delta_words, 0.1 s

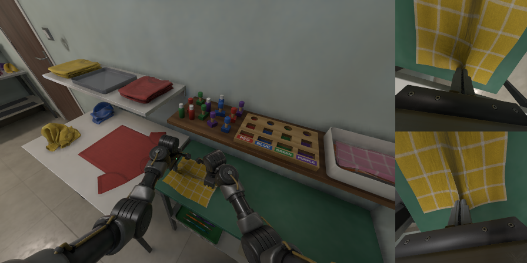R 74 702 395, 3 100 6, 43 -6 90, 2. L -124 701 488, 3 100 6, -43 6 -90, 3. Base. Head 0 41. Camera 1456, 0 66 75, 100 0 0

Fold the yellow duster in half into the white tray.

R right 4 up 8 near 8 tipaway 3 ccw 2 tipright 2 open 2 L up 8 near 16 tipaway 3 ccw 3 tipright 2 open 2 B500500500
